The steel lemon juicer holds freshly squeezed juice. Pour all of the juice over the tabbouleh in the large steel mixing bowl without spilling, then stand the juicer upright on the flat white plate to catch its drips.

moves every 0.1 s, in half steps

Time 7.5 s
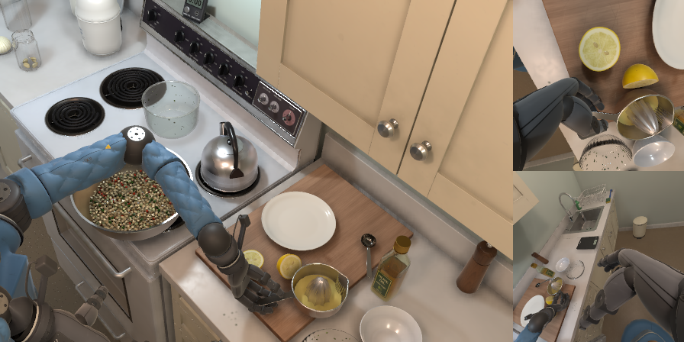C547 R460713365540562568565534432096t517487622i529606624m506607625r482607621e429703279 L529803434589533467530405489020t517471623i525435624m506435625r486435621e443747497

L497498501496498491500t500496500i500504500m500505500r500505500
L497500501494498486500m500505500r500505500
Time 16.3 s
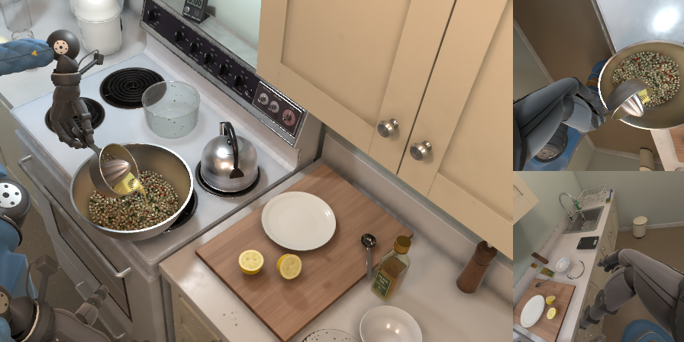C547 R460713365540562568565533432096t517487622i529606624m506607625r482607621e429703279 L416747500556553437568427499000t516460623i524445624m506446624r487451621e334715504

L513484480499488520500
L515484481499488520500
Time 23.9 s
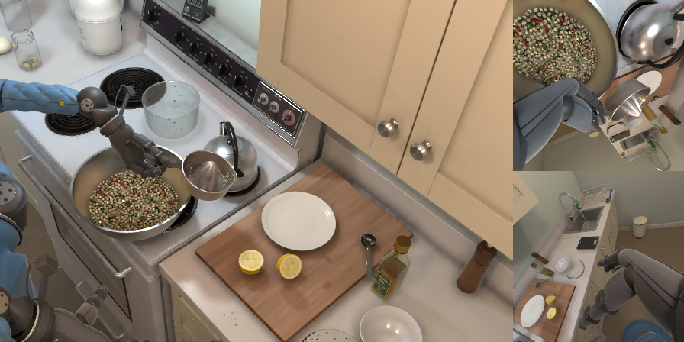C547 R460713365540562568565534432096t517487622i529606624m506607625r482607621e429703279 L463762497588503452503400499000t517461623i524446624m506447622r487451621e344734516

L597524479503484481500e586486534
L591522478503484486500e592490531
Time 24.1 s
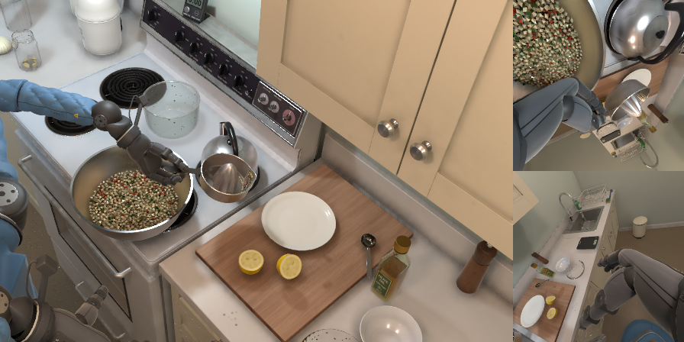C547 R460713365540562568565534432096t517487622i529606624m506607625r482607621e429703279 L474764495590498457496400498000t518461623i524446624m506447622r487451621e353733520

L586520478504484488500e595488525
L580518477503486490500e594500520
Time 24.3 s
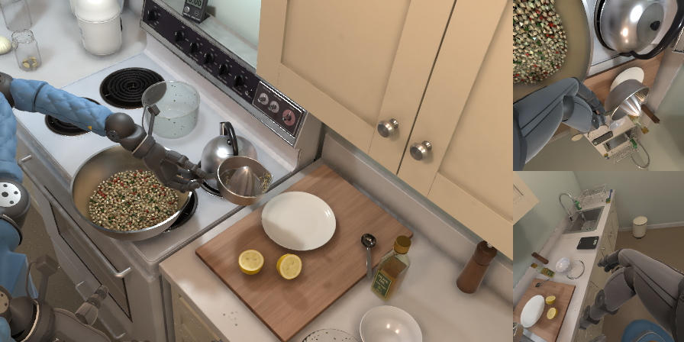C547 R460713365540562568565533432096t517487622i529606624m506607625r482607621e429703279 L484767493592494462492400496000t518461623i524446624m506447622r487451621e363732523

L576518477502486492500e590534518
L577518477502484492500
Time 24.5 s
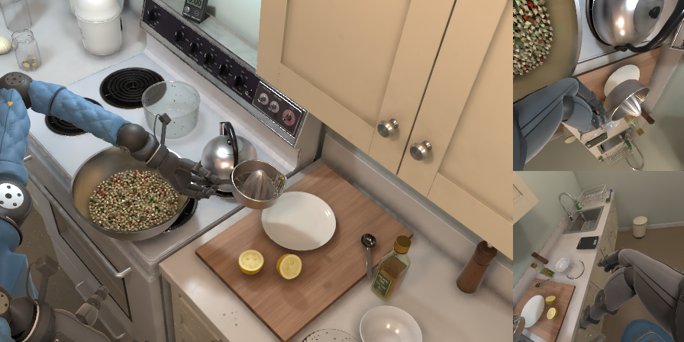C547 R460713365540562568565534432096t517487622i529606624m506607625r482607621e429703279 L493770490594492466490401494000t518461623i524446624m506447622r487451621e373735525

L586520478502482492500i499517493m500507497
L592528476501482494500
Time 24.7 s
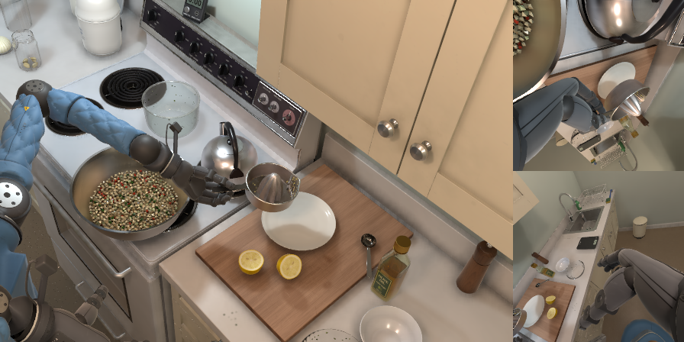C547 R460713365540562568565533432096t517487622i529606624m506607625r482607621e429703279 L502772488595490471487401493000t518461623i524445624m506447622r487451621e384741526

L587534476501482494500
L575540478502482496500
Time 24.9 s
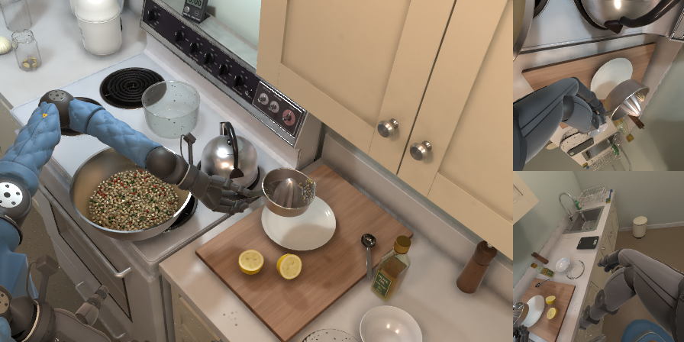C547 R461714365540562568565534432096t517487622i529606624m506607625r482607621e429703279 L513776485597488477486401491000t518461623i524446625m506448623r487451621e395748525

L557544482501484498500
L541544487499488497500
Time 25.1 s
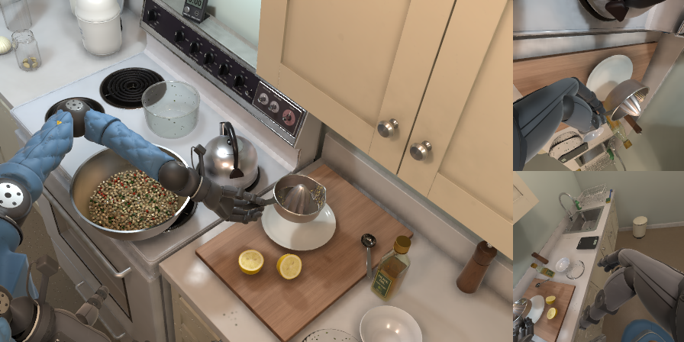C547 R461713365540562568565534432096t517487622i529606624m506607625r482607621e429703279 L520781484598487482486402490000t518461623i524446625m506448623r487451621e403753523

L523542494
L511534497500496500500
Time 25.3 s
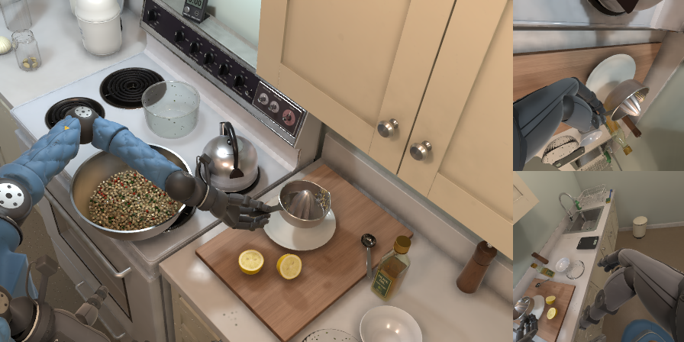C547 R460713365540562568565534432096t517487622i529606624m506607625r482607621e429703279 L523786483598487484485402490000t518461623i524446625m506448623r487451621e406756521

L501524498
L498512499
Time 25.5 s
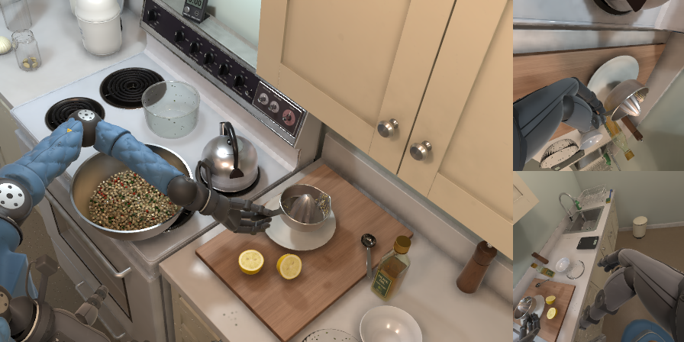C547 R460713365540562568565534432096t517487622i529606624m506607625r482607621e429703279 L523789483598487485486402490000t518461623i524446625m506448623r487451621e407757521

L498504499
L499498497501500498500t502478490m500505497
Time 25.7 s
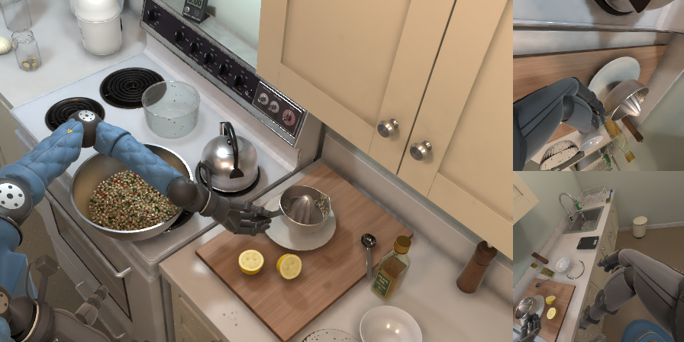C547 R460713365540562568565533432096t517487622i529606624m506607625r482607621e429703279 L523790483598487485486402490000t518461623i524446625m506448623r487451621e407758521

hold
hold
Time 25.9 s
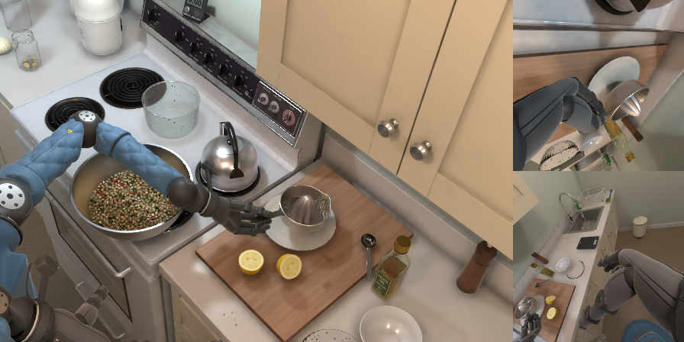C547 R460713365540562568565534432096t517487622i529606624m506607625r482607621e429703279 L523790483598487485485402490000t517461623i524446625m506447623r487451621e408758521

hold
hold
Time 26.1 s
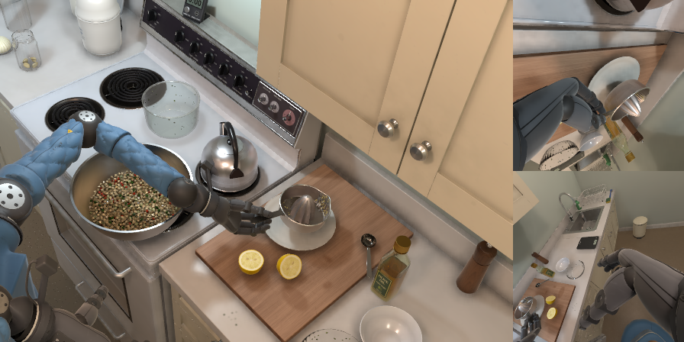C547 R460713365540562568565534432096t517487622i529606624m506607625r482607621e429703279 L523790483598487485485402490000t517461623i524446625m506447623r487451621e408758521

L496500498
L496506500500498500500
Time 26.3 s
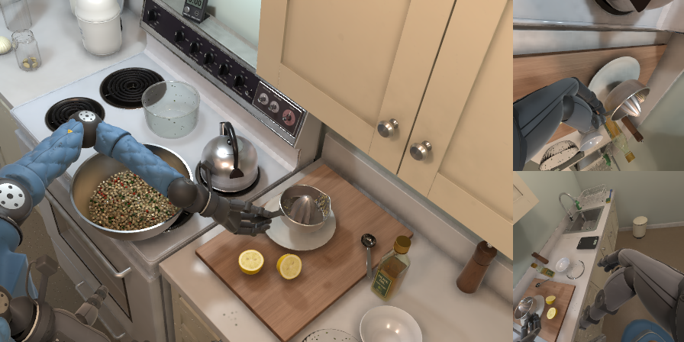C547 R460713365540562568565534432096t517487622i529606624m506607625r482607621e429703279 L523791483598487485485402490000t517461623i524446625m506447623r487451621e408758521

L495514502499496506500
L495518502496496512500
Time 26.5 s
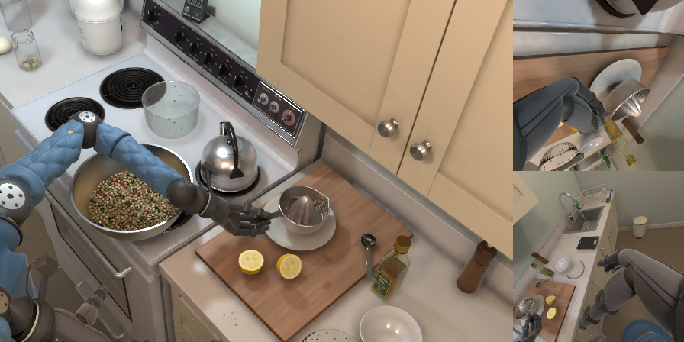C547 R460713365540562568565534432096t517487622i529606624m506607625r482607621e429703279 L523793483599489487488401490000t517461623i524446625m506447623r487451621e408758521

L495518502494496515500
L495514502492496519500
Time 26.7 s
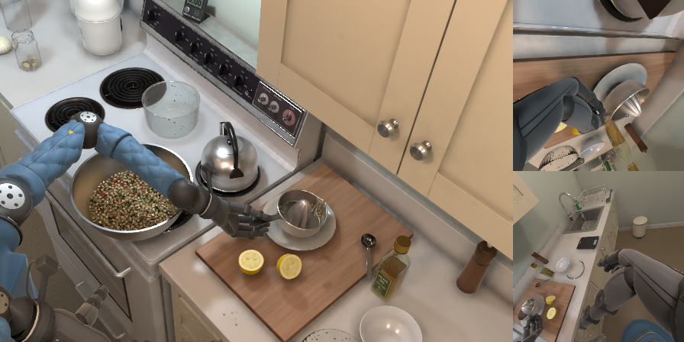C547 R460713365540562568565534432096t517487622i529606624m506607625r482607621e429703279 L523796484599495489494400492000t517461623i524446625m506447623r487451621e408758520

L496514500492496519500
L498516499494498520500
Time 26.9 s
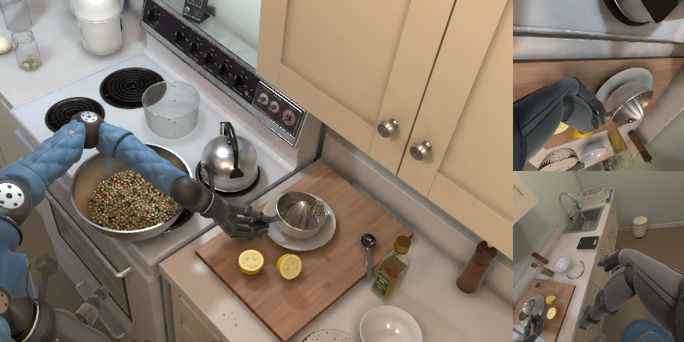C547 R460713365540562568565534432096t517487622i529606624m506607625r482607621e429703279 L522798484599502490501400496000t517461623i524446625m506447623r487451621e409758520

L499514497495500513500
L498512499497500510500
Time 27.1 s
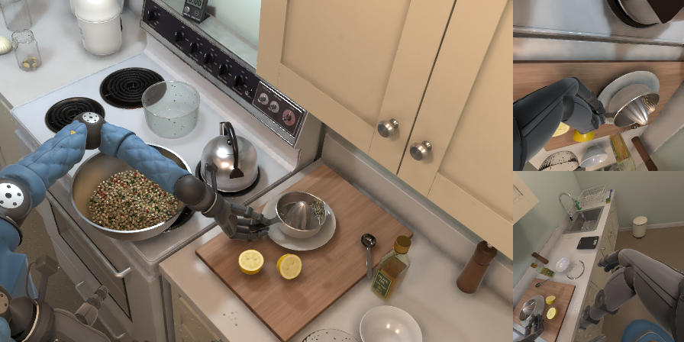C547 R460713365540562568565534432096t517487622i529606624m506607625r482607621e429703279 L523800484599507490507400498000t516460622i524446625m506446623r487451621e410758520

L496510498
L498504499
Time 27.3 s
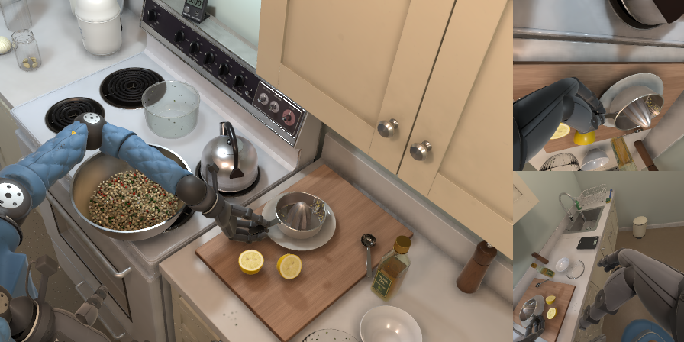C547 R460713365540562568565534432096t517487622i529606624m506607625r482607621e429703279 L522801484599510490510400498000t516460622i524446625m506446623r487451621e411758519

L498500499500500500500
hold
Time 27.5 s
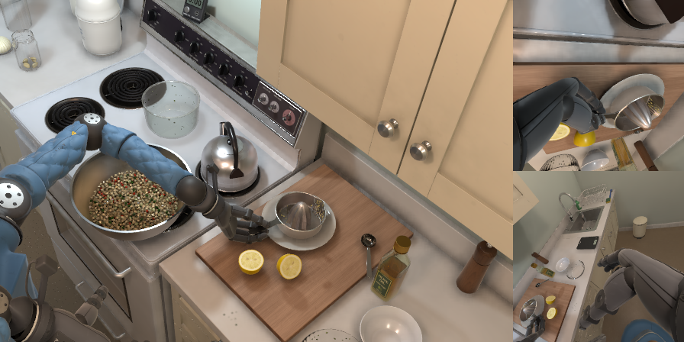C547 R460713365540562568565534432096t517487622i529606624m506607625r482607621e429703279 L522802484599510490510401499000t516460622i524446625m506446623r487451621e411758519

hold
hold
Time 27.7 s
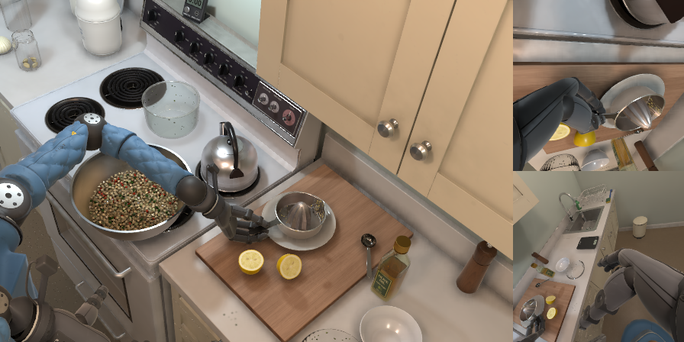C547 R460713365540562568565534432096t517487622i529606624m506607625r482607621e429703279 L522802484599510490510401499000t516460622i524446625m506446623r487451621e411758519

hold
Lt503480492i499517492m500508497
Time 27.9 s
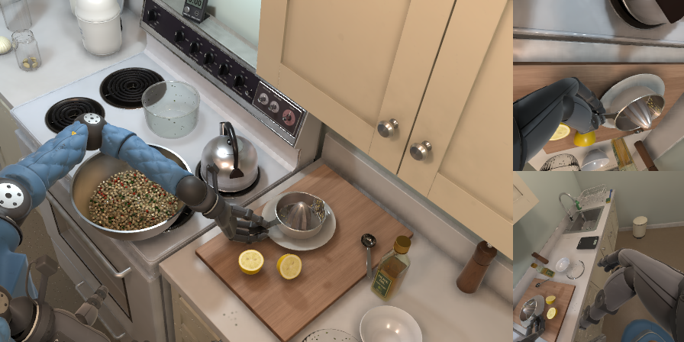C547 R460713365540562568565534432096t517487622i529606624m506607625r482607621e429703279 L522802484599510490510401499000t516460622i524446625m506446623r487451621e411758519

L498496499
hold
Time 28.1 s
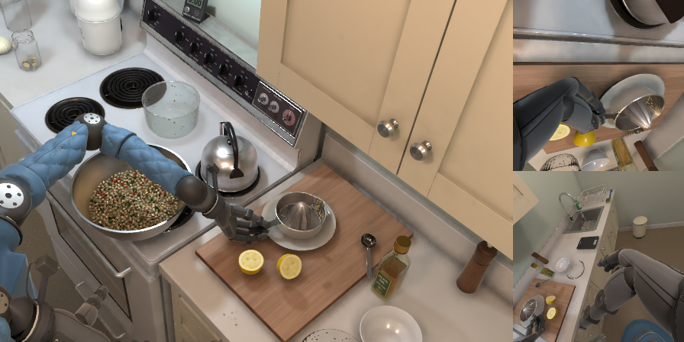C547 R460713365540562568565534432096t517487622i529606624m506607625r482607621e429703279 L522802484599510490510401499000t516460622i524447625m506446624r487451621e411758519

hold
hold
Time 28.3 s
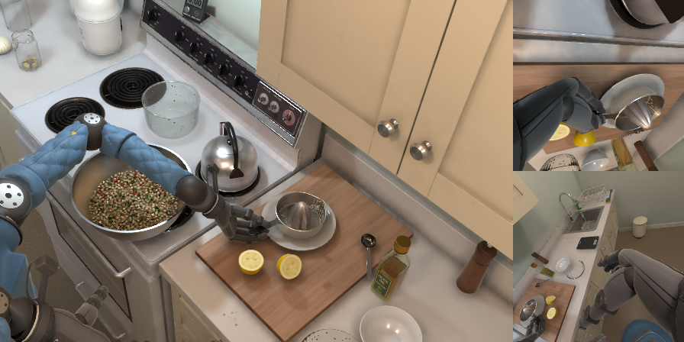C547 R460713365540562568565534432096t517487622i529606624m506607625r482607621e429703279 L523802484599510490510401499000t516460623i524447624m506446624r487451621e411758519

L498496499500500504500t502489496i499508496m500504498
L499494497500500509500t500500499i500501500m500501500
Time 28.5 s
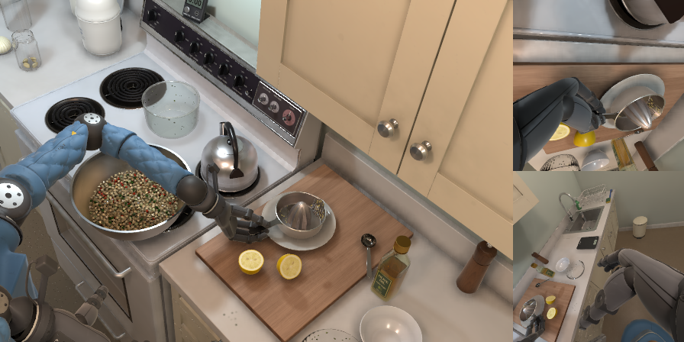C547 R460713365540562568565534432096t517487622i529606624m506607625r482607621e429703279 L523802484599511490511401499000t516460623i524447624m506446624r487451621e411758519

L499494497501500514500t500501500i500499500m500499500r500499500
L499494497502500517500t500501500i500498500m500498500r500498500
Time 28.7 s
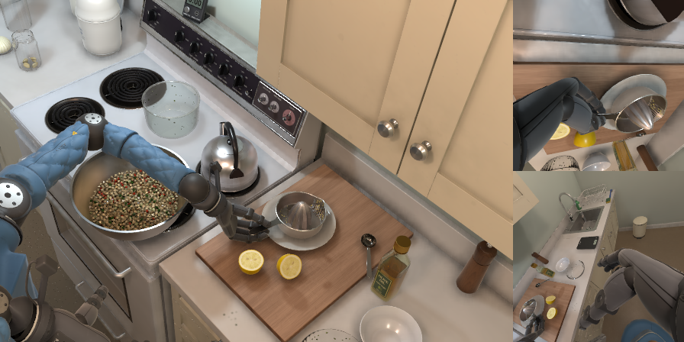C547 R460713365540562568565534432096t517487622i529606624m506607625r482607621e429703279 L523802484598517490517401498000t516462623i524445625m506445624r487451621e413758519

L499492497503498520500t500501500i500498500m500498500r500497500
L499492497502500522500t500502500i500497500m500497500r500496500
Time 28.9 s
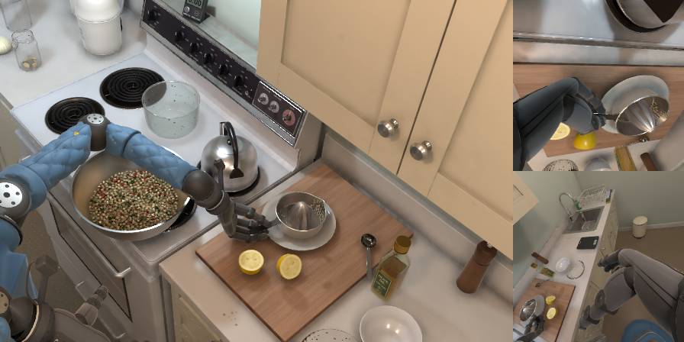C547 R460713365540562568565534432096t517487622i529606624m506607625r482607621e429703279 L523802484597524490524403497002t516462623i524444625m506444624r487449621e415758518

L499492497501500516500t500509500i501489500m500492499r499487501
L496494498502500510500t500514501i501486500m500488500r498483500
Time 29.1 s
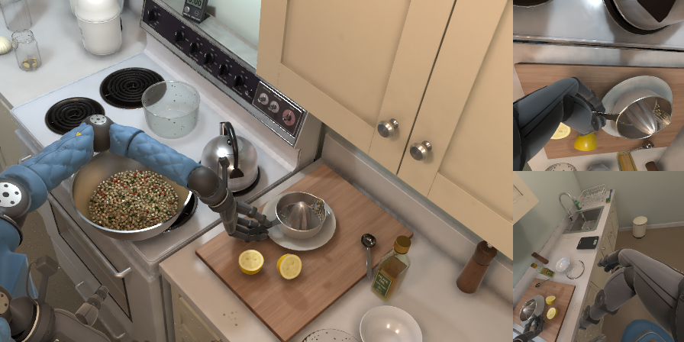C547 R460713365540562568565534432096t517487622i529606624m506607625r482607621e429703279 L523801484595531490530405497007t516465623i525441625m506441624r487445621e417757517

L493496501t501518501i502483500m500482501r498479500
L489496503t501519501i502483500m500481501r498481499
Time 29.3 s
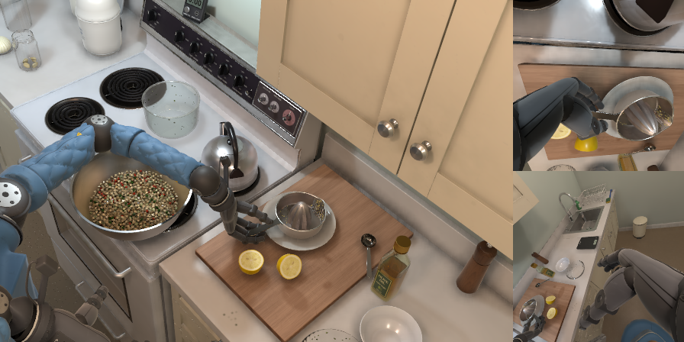C547 R460713365540562568565534432096t517487622i529606624m506607625r482607621e429703279 L522801484594532490532405497028t516475624i526430625m506431624r486432621e417757517

L480496508t500515500i501486500m500486500r499487500
L470494509m500492500r499490500
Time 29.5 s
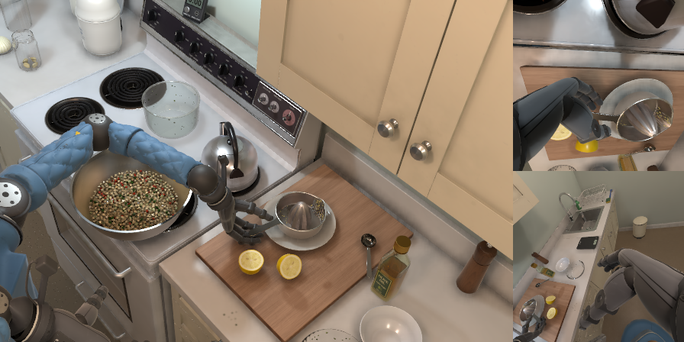C547 R460713365540562568565534432096t517487622i529606624m506607625r482607621e429703279 L521801485594532490532405497049t517486624i526421625m506420625r485421621e415757518

L461488513499500502500m500496500
L458476516t500502500
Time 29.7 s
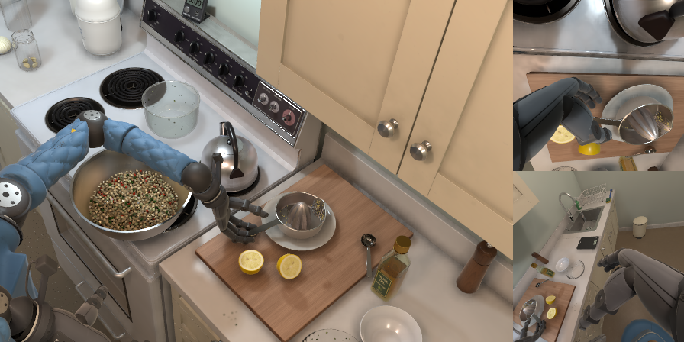C547 R460713365540562568565534432096t517487622i529606624m506607625r482607621e429703279 L517800487594533490533406497056t516489624i527417625m506417625r484417621e412755520

L459456513501500503500m500499500
L464436508502500505500
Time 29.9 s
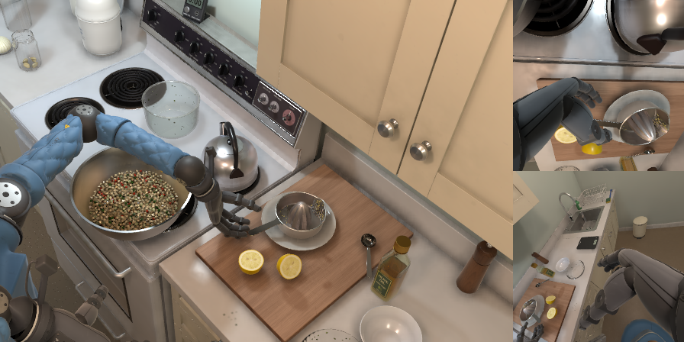C547 R460713365540562568565534432096t517487622i529606624m506607625r482607621e429703279 L512796488594534490534406497057t516490624i527416625m506416625r484416621e408753521

L470424505501500507500
L476422503501500507500
